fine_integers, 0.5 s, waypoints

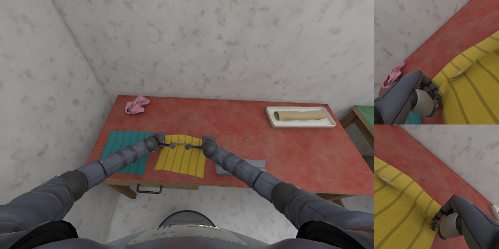R 522 -98 815, 2 0 -100, 99 -11 2, 0, tips 15 38 124, 17 51 125, 7 45 63, -10 43 56, -22 42 51. L 547 145 811, 2 0 -100, -99 11 -1, 0, tips 18 -45 117, 17 -54 120, 6 -44 71, -10 -40 63, -21 -39 57. Base. Head 0 54. Camera 122 0 1607, 58 0 -81, 0 -100 0
52232,-9829,81509,23297,20949,207,0,1482,3814,12408,1669,5086,12530,651,4510,6258,-1042,4327,5567,-2187,4214,5098,54715,14506,81118,-20902,23265,-110,0,1751,-4538,11729,1710,-5372,11998,618,-4368,7110,-996,-3996,6291,-2091,-3911,5671,0,0,0,6,9485

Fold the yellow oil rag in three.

52203,-9905,81198,23305,20940,178,0,2055,7458,10465,2466,1571,10336,651,4486,6317,-1064,4364,5539,-2145,4210,5102,54799,14444,81129,-20887,23261,-135,2910,1508,-1497,12377,1471,-7866,12532,625,-4362,7395,-988,-4005,6596,-2084,-3882,5972,2,0,2,-13,9478
